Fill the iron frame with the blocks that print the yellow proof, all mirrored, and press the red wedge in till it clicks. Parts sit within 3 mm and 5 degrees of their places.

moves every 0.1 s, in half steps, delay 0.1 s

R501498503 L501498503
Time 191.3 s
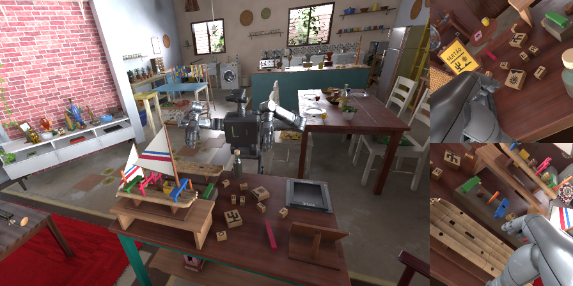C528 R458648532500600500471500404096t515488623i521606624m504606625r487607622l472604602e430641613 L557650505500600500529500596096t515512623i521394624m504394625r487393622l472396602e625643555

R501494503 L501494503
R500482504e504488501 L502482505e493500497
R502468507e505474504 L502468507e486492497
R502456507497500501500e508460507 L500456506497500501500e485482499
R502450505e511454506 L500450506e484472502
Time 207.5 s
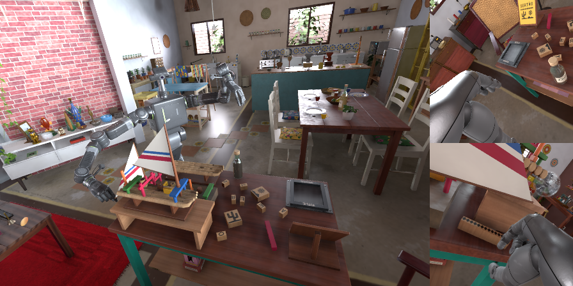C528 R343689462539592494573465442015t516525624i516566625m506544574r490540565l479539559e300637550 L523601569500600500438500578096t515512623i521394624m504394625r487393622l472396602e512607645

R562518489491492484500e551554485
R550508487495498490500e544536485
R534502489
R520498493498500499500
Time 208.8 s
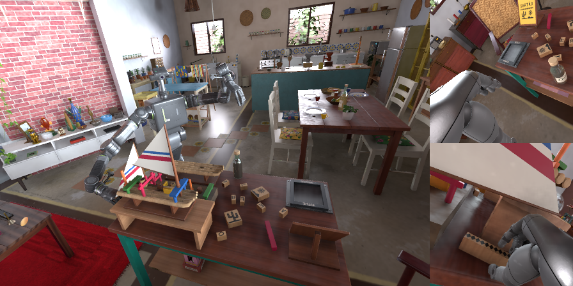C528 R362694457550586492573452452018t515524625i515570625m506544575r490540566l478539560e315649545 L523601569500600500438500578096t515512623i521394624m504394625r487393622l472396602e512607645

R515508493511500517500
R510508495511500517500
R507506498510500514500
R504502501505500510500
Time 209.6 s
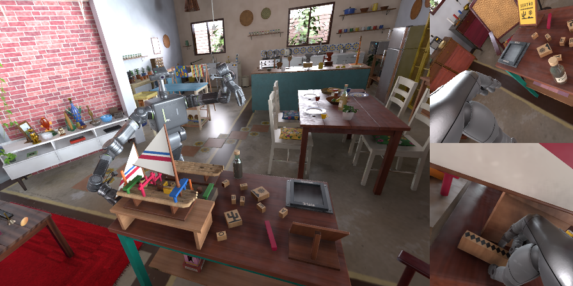C528 R365698455537593500579468448018t515524625i515570625m506544575r490540566l478539560e321646540 L523601569500600500438500578096t515512623i521394624m504394625r487393622l472396602e512607645

Rt500507500i500494500
Ri500489500
Rt500507500i500489500
Rt500505500i500494500
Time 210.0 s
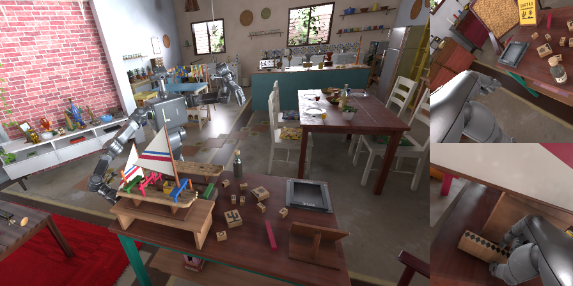C528 R365698455537593500579468448009t515529625i515563626m506544575r490540566l478539560e321646540 L523601569500600500438500578096t515512623i521394624m504394625r487393622l472396602e512607645

Rt500501499
Rt500506498i501494498m500500499r500500499l501500499
Rt501511496i502489496m500500497r500500497l501500497
Rt501514496i502487495
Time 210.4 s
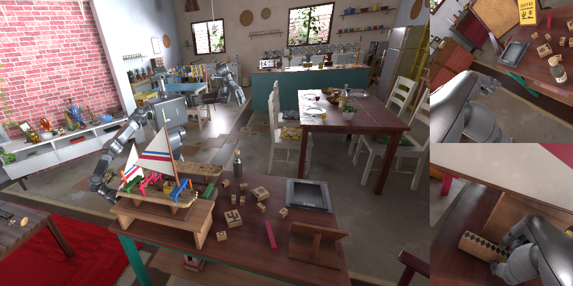C528 R365698455537593500579468448006t515530624i516560626m506544574r490540566l479539560e321646540 L523601569500600500438500578096t515512623i521394624m504394625r487393622l472396602e512607645

Rm500500497r500500497
Rm500500497r500500497l501500497
Rm500500497
Rt502514496m500500497r500500497
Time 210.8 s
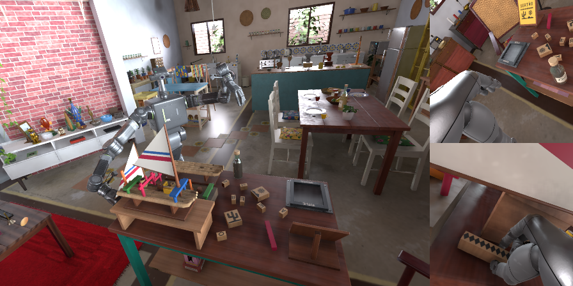C528 R365698455538593500579468448006t515531624i516559625m506544570r490540562l479539556e321646540 L523601569500600500438500578096t515512623i521394624m504394625r487393622l472396602e512607645

R499496504i502490497m500500497r500500497l500500498
R498494506
R492490510m500500497r500501497l500500498
R484488515
R484488515i501488496m500500497l500501498
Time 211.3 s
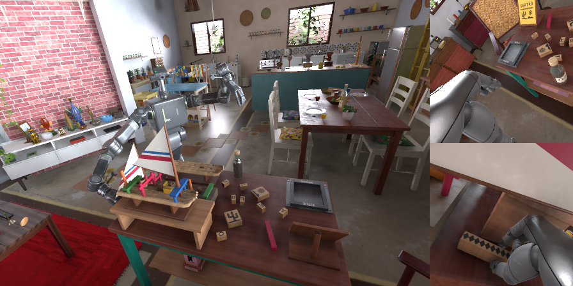C528 R365697455537593500579468448005t515531624i516559625m506544567r490540559l479539553e320646541 L523601569500600500438500578096t515512623i521394624m504394625r487393622l472396602e512607645

R489492511
Rm500501498r499501499
hold
Rm500501499r500501499l500501499
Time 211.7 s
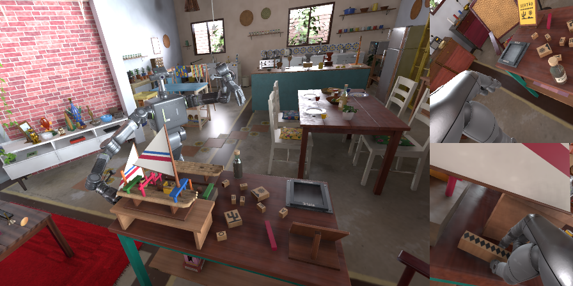C528 R362696457538593500579468448006t515531624i516559625m506544564r490541557l479540552e317646543 L523601569500600500438500578096t515512623i521394624m504394625r487393622l472396602e512607645

R499496504
R490496509
R480494518r499502499l500501500
R463486531502500501500
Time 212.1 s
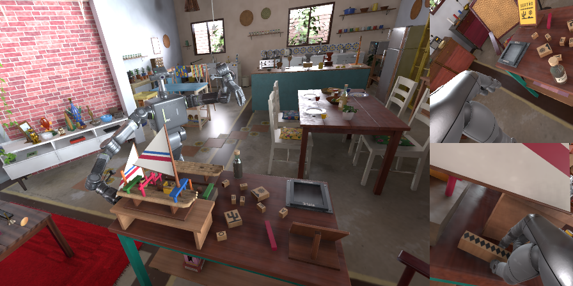C528 R362696457537593500579468448006t515531624i516559625m506545563r490542556l478541551e316646543 L523601569500600500438500578096t515512623i521394624m504394625r487393622l472396602e512607645

R450476547503500503500
R445454567509500516500
R452436582513500528500
R468420590515500540500 L500498504
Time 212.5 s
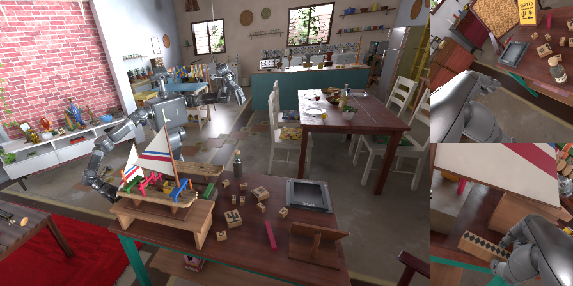C528 R353692465534594502580473447006t515531624i516559625m506545563r489543556l478542551e303640549 L523601569500600500438500578096t515512623i521394624m504394625r487393622l472396602e512607645

R487416596516502542500
R506412596511504538500
R519412595506506530500e465412547
R532412596501512520500
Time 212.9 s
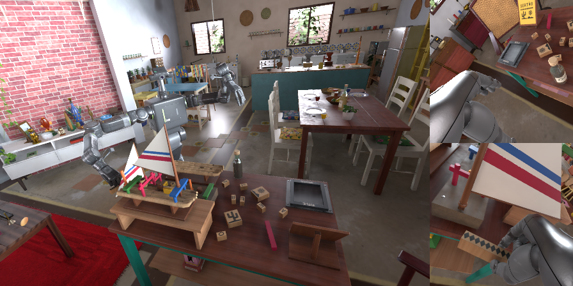C528 R348677483507599511583500444006t515531624i516559625m506545563r489543556l478542551e290617558 L523601569500600500438500578096t515512623i521394624m504394625r487393622l472396602e512607645

R538414596498520510500
R548418598497528503500
R557424597497532501500
R570430593500534500500
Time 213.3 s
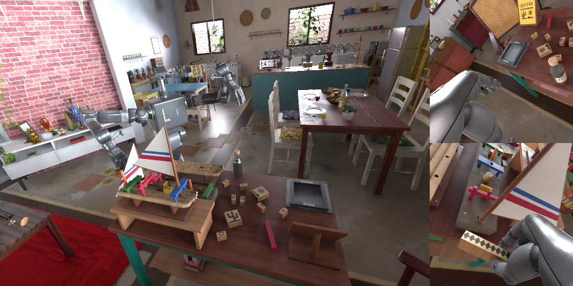C528 R353662499498600509577507436006t515531624i516559625m506545563r489543556l478542551e285599569 L523601569500600500438500578096t515512623i521394624m504394625r487393622l472396602e512607644

R576434587502536501500
R585440580503538499500e527450495
R593446570503538499500e545444477
R603456556501534498500e570426462
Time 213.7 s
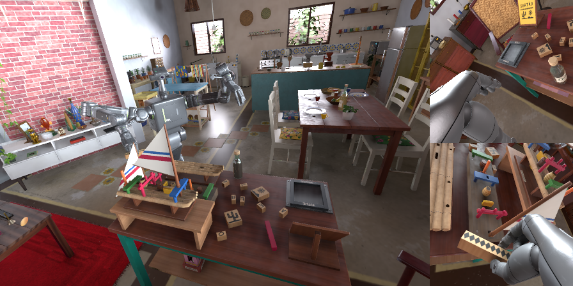C528 R369647519500600508557507418006t515531624i516559625m506545563r489543556l478542551e287587573 L523601569500600500438500578096t515512623i521394624m504394625r487393622l472396602e512607644

R608462541501528498500e596408462
R604474525501520498500
R595484510501512498500
R569490498
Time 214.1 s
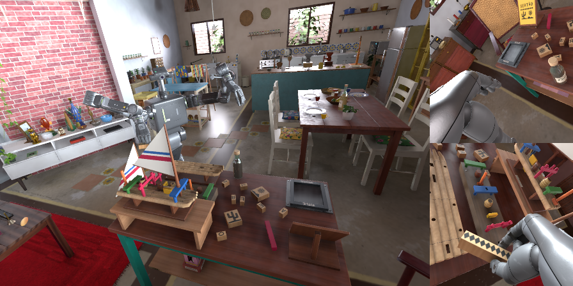C528 R389641527501600509540507408006t515531624i516559625m506545563r489543556l478542551e305570567 L523601569500600500438500578096t515512623i521394624m504394625r487393622l472396602e512607644

R542494497
R516496498
hold
hold
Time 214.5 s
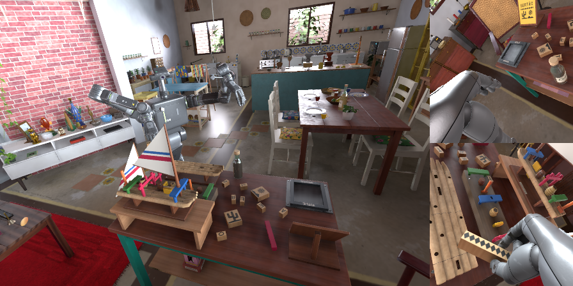C528 R400640527502600509538507408006t515531624i516559625m506545563r489543556l478542551e316564564 L523601569500600500438500578096t515512623i521394624m504394625r487393622l472396602e512607644

hold
hold
hold
hold
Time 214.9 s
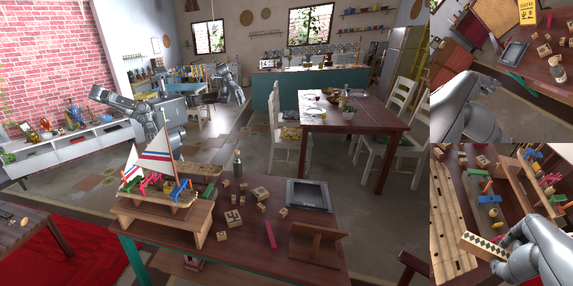C528 R399640527502600509538507408006t515531624i516559625m506545563r489543556l478542551e316564563 L523601569500600500438500578096t515512623i521394624m504394625r487393622l472396602e512607644

hold
hold
B501501500
R499498502 B504503500
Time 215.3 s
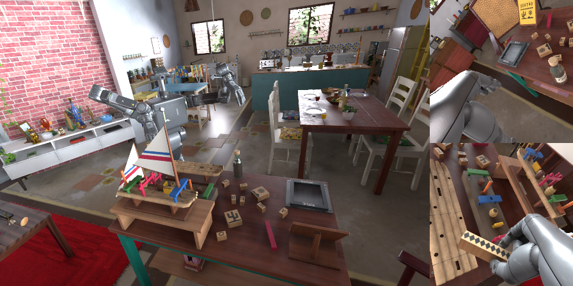C528 R399640527502600509538507408006t515531624i516559625m506545563r489543556l478542551e316564564 L523601569500600500438500578096t515512623i521394624m504394625r487393622l472396602e512607644

B508506499
B513509499
B518513499
B522516499
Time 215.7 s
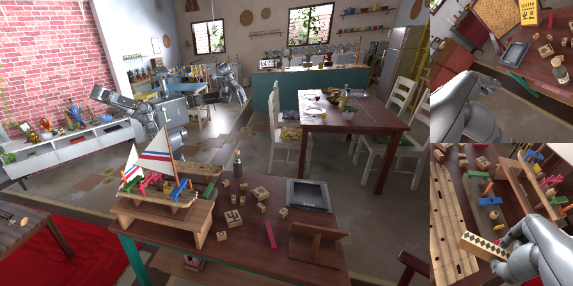C528 R402640526503600509538507408006t515531624i516559625m506545563r489543556l478542551e319564563 L525600568500600500438500579096t515512623i521394624m504394625r487393622l472396602e516607643

B527520498
B531523497
Rt503513496i502489496 B536526497
B539528497
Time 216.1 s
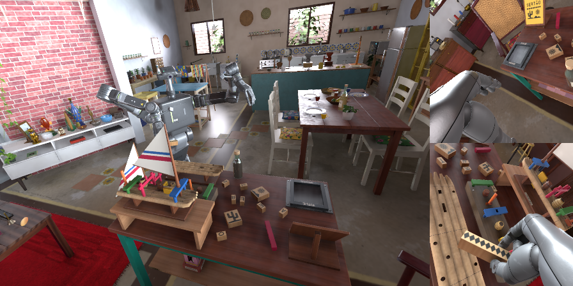C528 R416640522502600509537507407006t515531624i516559625m506545563r489543556l478542551e331564560 L540601563500600500439500579096t515512623i521394624m504394625r487393622l472396602e528607639

B543531497
B546534497
B549536497
B552538497
